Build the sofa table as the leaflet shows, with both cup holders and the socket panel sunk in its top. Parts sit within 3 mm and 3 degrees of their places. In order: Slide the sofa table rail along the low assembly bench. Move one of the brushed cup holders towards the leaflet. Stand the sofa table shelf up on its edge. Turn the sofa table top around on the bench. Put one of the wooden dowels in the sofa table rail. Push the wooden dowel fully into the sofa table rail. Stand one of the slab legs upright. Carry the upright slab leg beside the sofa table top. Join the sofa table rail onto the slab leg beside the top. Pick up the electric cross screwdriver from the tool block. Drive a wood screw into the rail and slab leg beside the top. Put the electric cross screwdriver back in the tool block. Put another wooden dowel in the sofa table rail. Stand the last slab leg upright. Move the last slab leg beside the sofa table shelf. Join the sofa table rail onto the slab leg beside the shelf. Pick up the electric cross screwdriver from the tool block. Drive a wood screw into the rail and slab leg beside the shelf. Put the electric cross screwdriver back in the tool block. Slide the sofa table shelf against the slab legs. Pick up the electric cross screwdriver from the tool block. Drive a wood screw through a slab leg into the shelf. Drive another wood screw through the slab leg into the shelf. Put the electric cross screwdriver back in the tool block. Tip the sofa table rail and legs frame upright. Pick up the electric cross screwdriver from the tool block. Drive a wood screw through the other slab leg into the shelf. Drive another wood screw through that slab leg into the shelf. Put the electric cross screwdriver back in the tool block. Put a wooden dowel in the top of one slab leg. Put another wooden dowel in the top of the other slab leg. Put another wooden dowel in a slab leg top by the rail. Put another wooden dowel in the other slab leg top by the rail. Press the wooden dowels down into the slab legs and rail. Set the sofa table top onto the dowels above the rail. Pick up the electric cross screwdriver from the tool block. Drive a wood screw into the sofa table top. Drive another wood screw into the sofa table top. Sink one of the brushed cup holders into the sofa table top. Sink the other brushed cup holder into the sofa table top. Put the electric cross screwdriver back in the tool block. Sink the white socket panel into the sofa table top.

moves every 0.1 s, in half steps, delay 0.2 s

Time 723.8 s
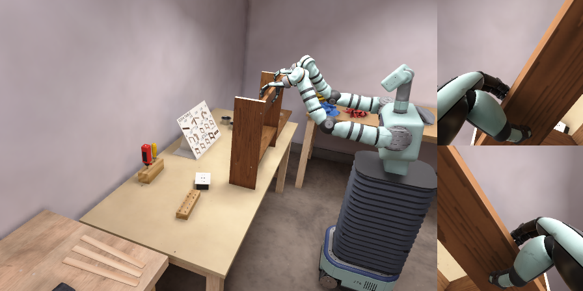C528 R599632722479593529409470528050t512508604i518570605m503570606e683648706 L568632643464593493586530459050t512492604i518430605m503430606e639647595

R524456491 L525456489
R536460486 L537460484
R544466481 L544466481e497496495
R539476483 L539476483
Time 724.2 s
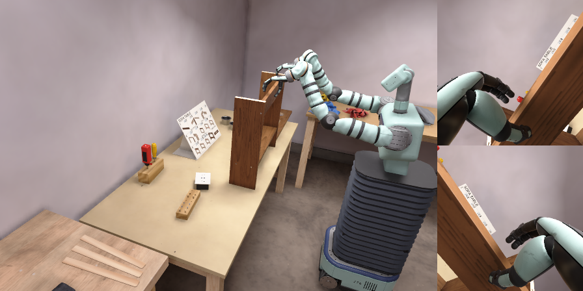C528 R602623721478593529409470528050t512508604i518570605m503570606e683642704 L571623642464593493586530459050t512492604i518430605m503429606e640641596

R530484486 L530484486
R517492493 L517492493
hold
R503498499
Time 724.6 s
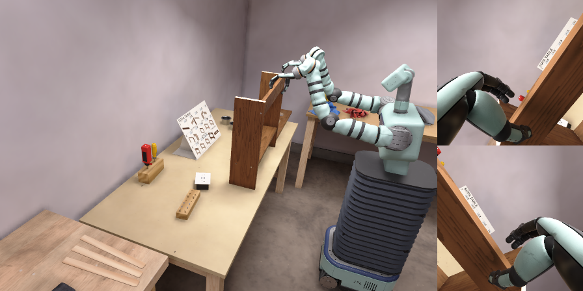C528 R609619718478593529409470528050t512508604i518570605m503570606e683644703 L578618639464593493586531459050t512492604i518430605m503429606e640642595

hold
Lt500502500i500498500m500498500
R508500501 L510496489501498498500t500508500i500492500m500492500
R512502502 L516492476t500511500i500489500m500489500
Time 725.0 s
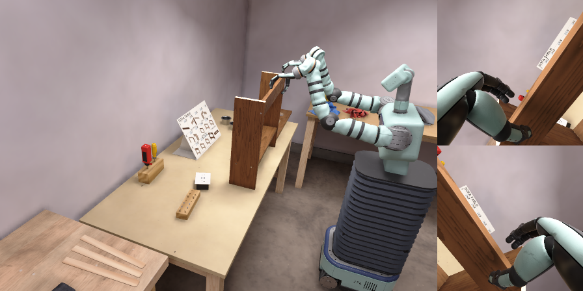C528 R609619718478593529409470528050t512508604i518570605m503570606e682644703 L578619639464593493586530459050t512492604i518429605m503429606e640642596

R516506503498500499500 L525488462503494499500
R523510505e504520514 L534486446503492499500t500504500
R529516507497502501500 L544484430501490498500i500499500
R534518511 L552478418501486496500
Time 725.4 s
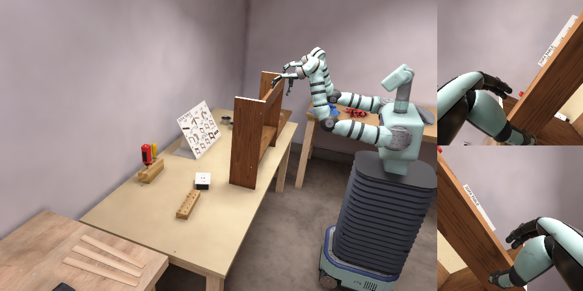C528 R611620718478593528409470528050t512508604i518570605m503570606e683646703 L582617632465593493588530462071t512503604i518419605m503419606e640644595

R536520514498500499500 L554472412503486499500e531504573
R536520514496500499500 L554474410503484499500e550490598
R536520514 L556482411500484494500e551470582
R536520512498500499500 L557480409500484494500e538458550
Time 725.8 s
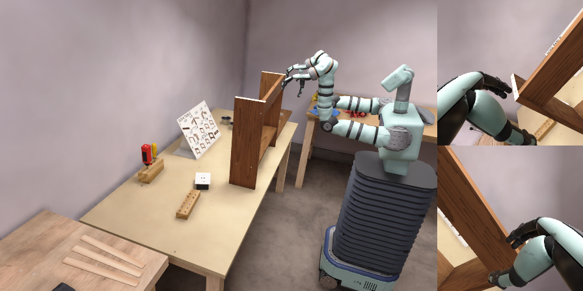C528 R618625721478594527409470529050t512508604i518570605m503570606e683654706 L592613614466594494591531471072t512503604i518418605m503418606e643648603

R535520509496500499500 L557478407499484496500e527454528
R533520509 L555480407499484496500e520450515
R532520510498502499500 L554480406502484494500e512450502
R534520511 L553476408501484496500e506448489
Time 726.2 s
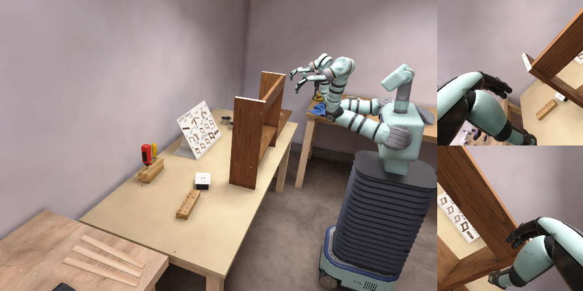C528 R626630724478594525409471530050t512508604i518570605m503570606e684662705 L604609594470595492594528482072t512503604i518418605m503418606e652640617

R534520511498500499500 L555476408501484496500e502448482
R536520512496500499500e503516499 L556482411501484496500e502450480
R540522513496500499500e502528488 L551498420501484496500e500466481
R542524514497500501500e500528479 L547512431503484497500e497484484
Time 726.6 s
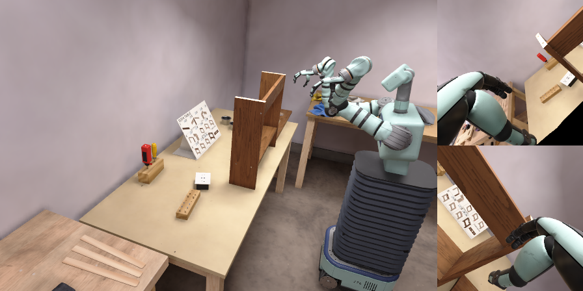C528 R633636727477595523409471531050t512508604i518570605m503570606e685668704 L616605573474596492596526494072t512503604i518418605m503418606e655627615

R545528517e499528470 L543536446503484497500e493506496
R549528518496502499500e494518454 L538558460503482497500e494528506
R553532519494502498500e489510442 L536578474504482495500e493548517
R555534520496500499500e491506444 L529590482502482494500e490564518
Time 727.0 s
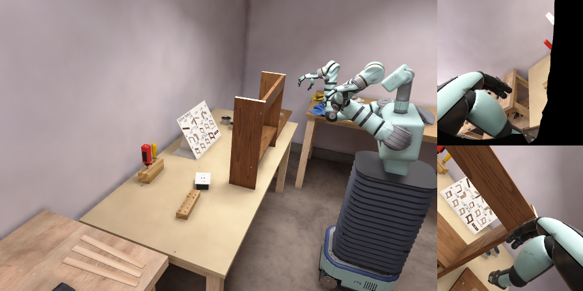C528 R642642731476595521410471531050t512508604i518570605m503570606e685675699 L626612560476597492597524506072t512503604i518418605m503418606e655623613

R555534520496500499500e493502456 L514588483502484494500e484574510
R551532519e495498465 L498580480504486495500e482576498
R546528515499502497500e496496473 L476570476503488497500e478576489
R542522514496502499500e497492482 L454562473503490497500
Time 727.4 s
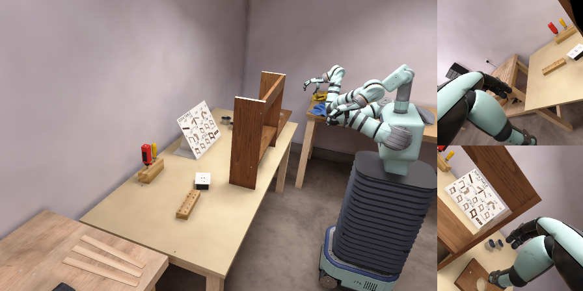C528 R654651735476595517410471532050t512508604i518570605m503570606e683676686 L630631556480598491596521519072t512503604i518418605m503418606e652635616

R538520512e498492487 L434554470503490497500
R536520512e497492489 L420546468503492499500
R536520514498502499500e496492492 L414542466502494501500
R536520514496502499500e497490495 L412540467500494500500e481564454
